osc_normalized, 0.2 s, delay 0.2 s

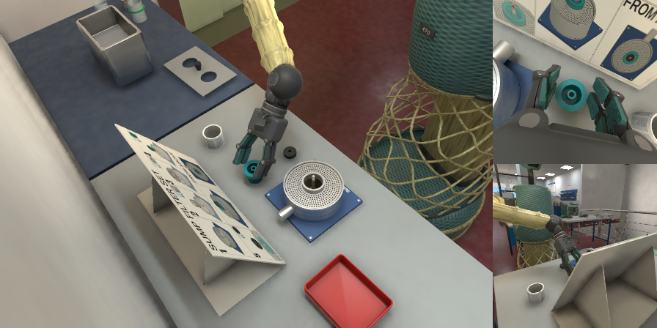R 806 137 66, 59 30 -75, 44 -90 -1, 60. Camera 958 750 875, -14 -60 -79, -93 36 -11

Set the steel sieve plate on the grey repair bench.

[-0.003, 0.003, 0.028, 0.000, 0.000, 0.000, -0.28]
